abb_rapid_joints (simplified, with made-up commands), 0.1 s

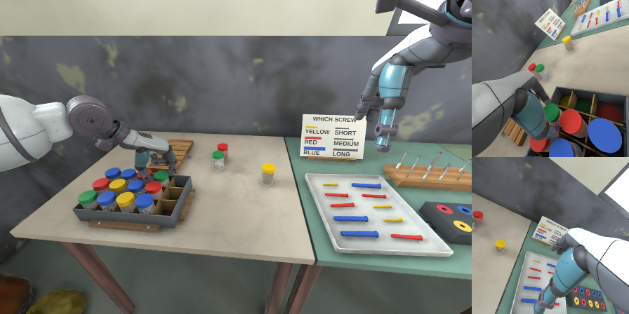R joints 138 47 -72 121 75 -98 70, 670 -116 305, 0 0 -100, 100 0 0, 119, tips 21 -14 152, 30 130 154, 6 130 155. L joints -34 92 70 119 91 -53 0, 634 412 72, -1 0 -100, -85 52 1, 28, tips 21 -24 153, 22 -89 155, 8 -55 79. Torso joints 286. Camera 260 29 455, 79 27 -55, 32 -95 0
T_ROB_R: MoveAbsJ [138.3,47.0,-72.4,120.7,75.3,-97.6,70.2], v10, fine, tool0;
T_ROB_R: g_MoveTo 119.0;
T_ROB_R: Set_thumb [21.3,-13.6,151.9];
T_ROB_R: Set_index [29.9,129.6,153.6];
T_ROB_R: Set_middle [5.8,130.3,154.5];
T_ROB_L: MoveAbsJ [-34.0,92.3,69.6,119.0,91.0,-52.8,-0.3], v10, fine, tool0;
T_ROB_L: g_MoveTo 28.0;
T_ROB_L: Set_thumb [21.0,-23.7,153.1];
T_ROB_L: Set_index [22.1,-88.9,154.8];
T_ROB_L: Set_middle [8.5,-55.3,78.6];
Set_torso [286.0];

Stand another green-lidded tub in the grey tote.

T_ROB_R: Set_thumb [21.2,-13.5,151.9];
T_ROB_R: Set_index [30.0,129.5,153.6];
T_ROB_R: Set_middle [5.7,130.2,154.5];
T_ROB_L: MoveAbsJ [-32.6,92.5,70.3,118.8,92.0,-54.5,-0.2], v60, fine, tool0;
T_ROB_L: g_MoveTo 40.7;
T_ROB_L: Set_thumb [21.0,-16.0,153.1];
T_ROB_L: Set_index [21.4,-99.3,154.8];
T_ROB_L: Set_middle [8.5,-55.2,85.9];
